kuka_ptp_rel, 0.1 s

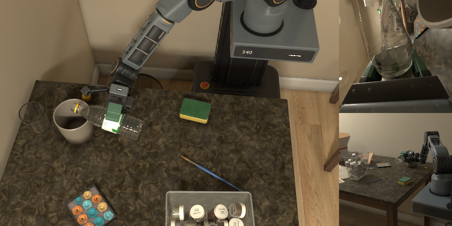R joints 56 65 72 117 65 114, 558 -466 133, 100 -4 -4, -5 -23 -97, 61. Torso joints 459. Camera 1103 -248 1081, -53 -5 -85, -9 100 0

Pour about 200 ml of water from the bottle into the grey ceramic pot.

PTP_REL {A1 -0.03, A2 -0.22, A3 0.23, A4 0.28, A5 0.32, A6 1.67}
GRIP(55.9)
